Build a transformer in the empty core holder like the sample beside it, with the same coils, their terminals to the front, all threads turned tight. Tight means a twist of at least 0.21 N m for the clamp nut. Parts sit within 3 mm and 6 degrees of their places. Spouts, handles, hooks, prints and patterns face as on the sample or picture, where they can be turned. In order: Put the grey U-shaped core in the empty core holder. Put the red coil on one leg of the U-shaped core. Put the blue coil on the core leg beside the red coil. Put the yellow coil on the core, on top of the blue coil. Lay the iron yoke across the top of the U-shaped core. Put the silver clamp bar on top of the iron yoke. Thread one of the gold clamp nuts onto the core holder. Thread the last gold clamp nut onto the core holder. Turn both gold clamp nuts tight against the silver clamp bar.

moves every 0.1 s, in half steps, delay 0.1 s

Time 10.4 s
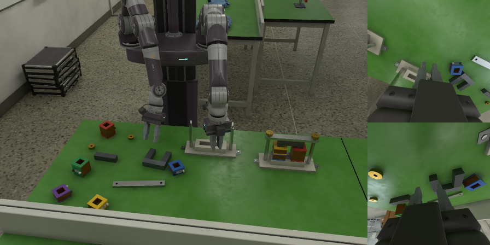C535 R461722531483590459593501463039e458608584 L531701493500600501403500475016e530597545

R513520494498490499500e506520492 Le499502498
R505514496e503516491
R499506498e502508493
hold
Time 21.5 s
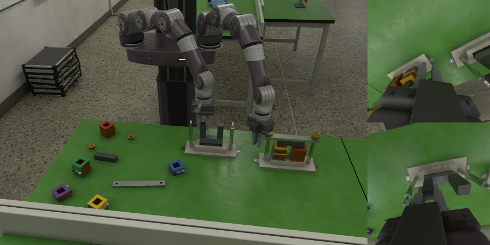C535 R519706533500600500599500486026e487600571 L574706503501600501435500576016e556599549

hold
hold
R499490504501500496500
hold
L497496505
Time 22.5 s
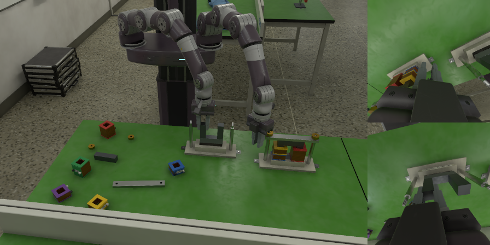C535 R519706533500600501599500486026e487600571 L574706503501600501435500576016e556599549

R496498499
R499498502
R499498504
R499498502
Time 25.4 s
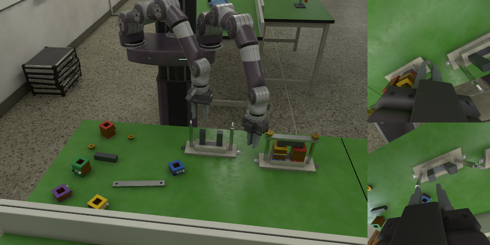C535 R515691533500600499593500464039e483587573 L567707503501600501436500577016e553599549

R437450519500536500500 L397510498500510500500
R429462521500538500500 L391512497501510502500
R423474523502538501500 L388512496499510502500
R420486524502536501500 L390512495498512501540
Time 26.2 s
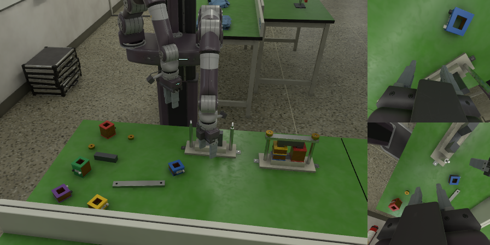C535 R483681542500600499559499420053e466566578 L521714500501600502449499586078e525602545

R420518524501536502513 L394520496499510502500
R421520524500536500500 L401522498501510502500
R423522523500536500500 L416526498501508502500
R423524523501538502500 L433528499498506501500
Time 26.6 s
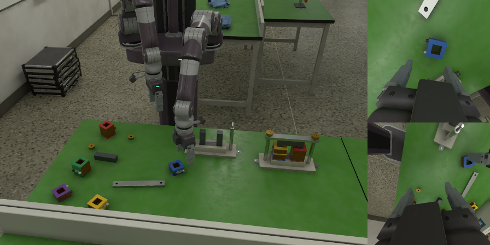C535 R466685547500600500535499406082e457565576 L498719499501600502455499589082e511610545

R425526522501536502500 L458526500498504501500
R425526522501536502500 L479522500
R427526522500536500500 L494514500
R427526522498536501500 L500508500
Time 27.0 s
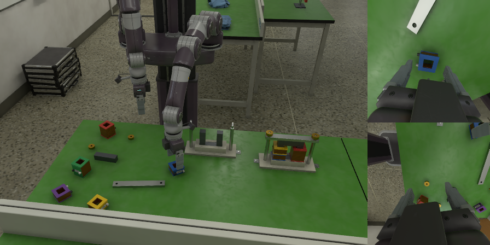C535 R450691551500600500507500400082e448567572 L490725499501600501457499590082e505618546

R425528522499536502500
R425528522501536502500
R427528520500536500500e440526480
R427528520500536500500e437528492
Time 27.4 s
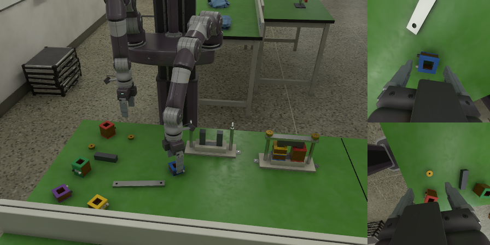C535 R434698556500600500480500402082e436571569 L490726499501600501457499590082e505620546

R427530520500536500500 L501498502
R426530518501536502500
R427528516501536502500
R428532517501536502500
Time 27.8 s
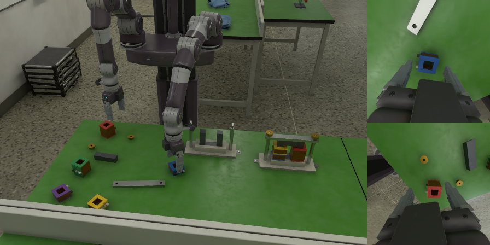C535 R418705560500600500454500411082e422577568 L490725499501600501457499590082e505619546

R436534515499528502500
R447534512499518502500
R465528508501510502500
R481522508
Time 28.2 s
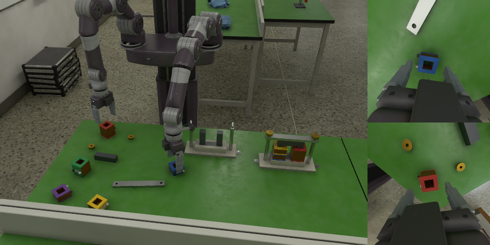C535 R405713563500600500438500422082e409585570 L490726499501600501457499590082e505620546

R495514504
R501508502
Re515510529
R502500501e516506531
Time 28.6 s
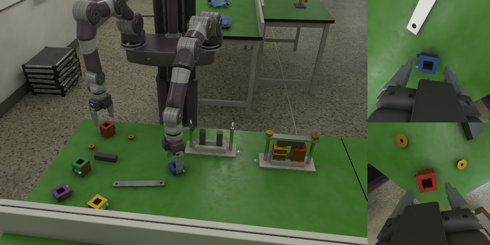C535 R403716564500600500437500422082e406589569 L490726499501600501457499590082e505620546

Re516506531
Re516506531
Re516506531
Re516506531
Re516506531 L502498501
Re516506531 L504500501
Re516506531
Re516506531
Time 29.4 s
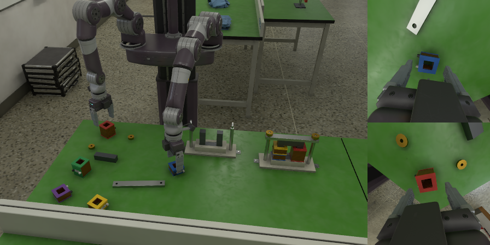C535 R403716564500600500437500422082e406589569 L490726499501600501457499590082e505620546

Re516506531
Re516506531
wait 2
R507510502
R509522503499500498500 L502500501
R509530502 L502510501501500502500
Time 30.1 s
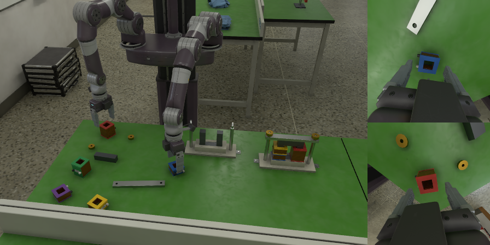C535 R404718564500600500437500422082e406590568 L491726499501600501457499590082e505620546

R505532503 L501522502
R502526501500500500500 L501524504
R501518502 L501520504498500501500
R501510502 L501510504
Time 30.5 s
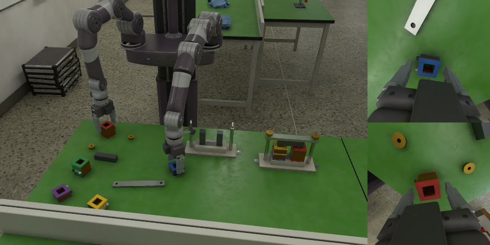C535 R404724564501600501437501422082e405597566 L491730498500600501457499590082e506624546

L501502502
hold
R502498501
R502498501500500500462 L503498503500500500462
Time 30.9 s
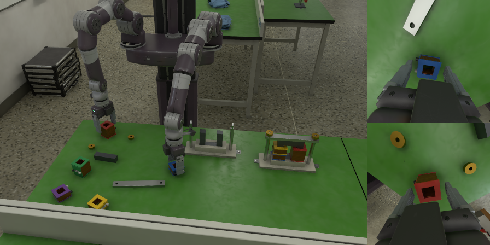C535 R404725564501600500437501422082e405598566 L490731499500600501457499590082e506625546

hold
hold
L501498502
R502496501 L501496502
R505480503 L505478503500498500500
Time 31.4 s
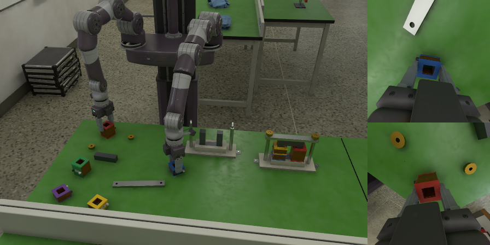C535 R404725564501600501437501422054e405598566 L491731499500600501457499590054e506625546

R515462500 L514458506500494500500
R543454498500498500500 L544446516500484500500
R574454495500496500500 L575446526500474500500
R595464490498494501500 L595454530501466502500
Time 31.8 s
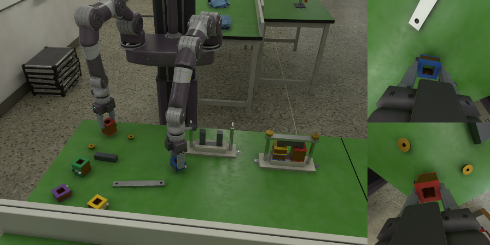C535 R408719563501600501438501422054e410592566 L494725500500600501452500588054e508616546

R603476490500494500500 L602466532502466499500
R605484489499494498500 L592476529502470499500
R603488490499494498500 L579480526502474499500
R593490491499494498500 L559482522501482498500
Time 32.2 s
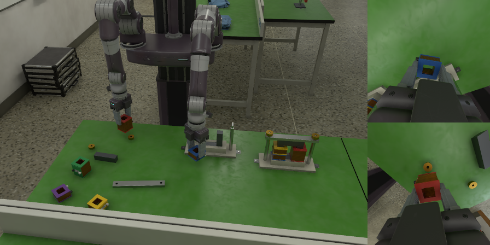C535 R430714561500600500441500419054e430587564 L514717506499600501432499574054e520602546

R579490493499494498500 L540486515499490498500
R563492496 L521492508
R547494496
R523496499
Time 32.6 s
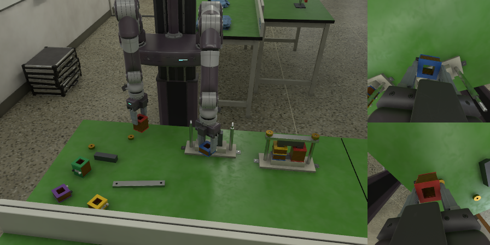C535 R448712559500600500444500417054e447585564 L524715509499600501426499567054e526598547

L499498502
hold
hold
hold
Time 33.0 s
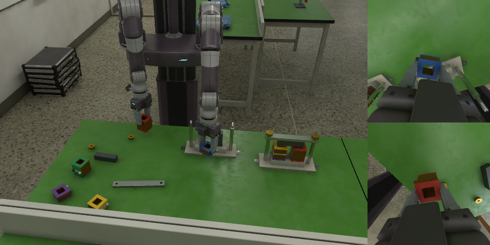C535 R451712558500600500444501417054e449585564 L524715509500600501426499567054e526598547

hold
R501496502 L499496502
hold
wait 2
B503498503
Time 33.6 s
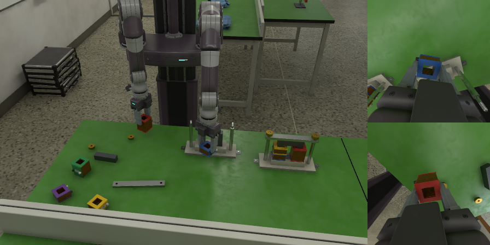C535 R451712558500600500444501417054e449585564 L524715509500600501426499567054e526598547

B512492513
B525484527
L494500495 B537478540
B545473548
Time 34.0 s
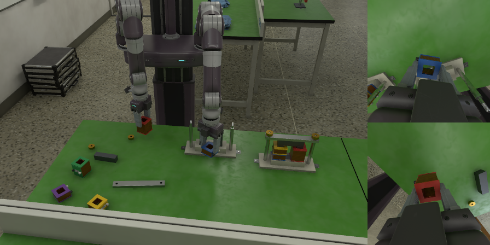C535 R451712551500600500449500414054e449585558 L527714506499600500422499563054e526598544

B548471552
B548471552
B544474547
B536478539
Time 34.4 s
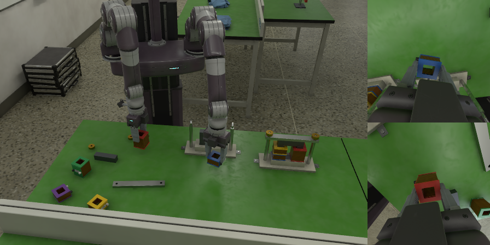C535 R450713525501600501463501407054e448585534 L532715492500600501413499550054e526599532

B524485527
B510493512
hold
hold
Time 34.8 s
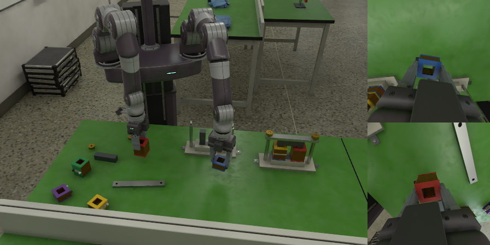C535 R452713514501600501469501405054e449585521 L535715488500600501410499544054e527598525

hold
hold
hold
hold
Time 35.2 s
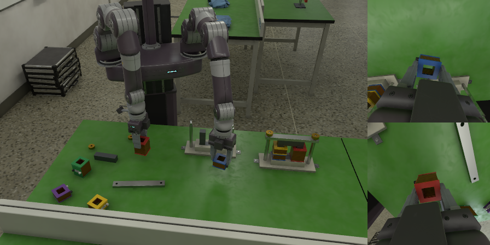C535 R452712516500600500469500405054e449585521 L536715489499600501410499544054e527598526

hold
hold
hold
R517492501 L502478506500498500500
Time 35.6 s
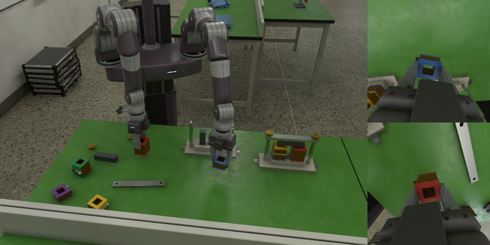C535 R452712516500600500469500405054e449585521 L536715489500600501410499544054e527598525

R535488498 L504460507500494500500
R535486500500498500500 L510460512500492500500
R530488503 L513470517500490500500
R526490503 L516476518500488500500
